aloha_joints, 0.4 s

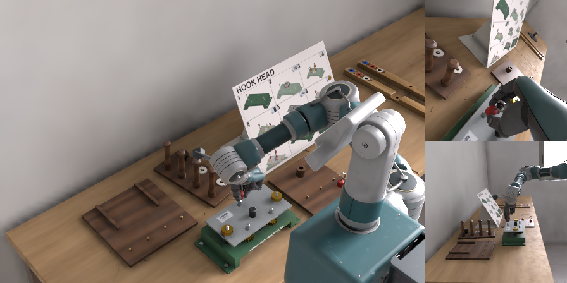R joints 89 34 -106 110 -114 108 -28, 484 -144 123, 0 0 -100, 26 -97 0, 9, tips 16 33 124, 23 60 125, 7 54 125, -10 42 56, -22 42 51. Torso joints 716. Base. Camera -320 701 1300, 56 -51 -65, -66 -75 2
[1.555, 0.598, -1.854, 1.928, -1.990, 1.877, -0.492, 0.10, 0.016, 0.033, 0.124, 0.023, 0.060, 0.125, 0.007, 0.054, 0.125, -0.010, 0.042, 0.056, -0.022, 0.042, 0.051, 0.716, 0.000, 0.000, 0.000]

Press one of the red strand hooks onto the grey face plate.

[1.554, 0.574, -1.876, 1.927, -1.997, 1.889, -0.464, 0.00, 0.016, 0.046, 0.120, 0.022, 0.051, 0.122, 0.006, 0.049, 0.122, -0.010, 0.043, 0.056, -0.021, 0.041, 0.052, 0.717, 0.000, 0.000, 0.000]
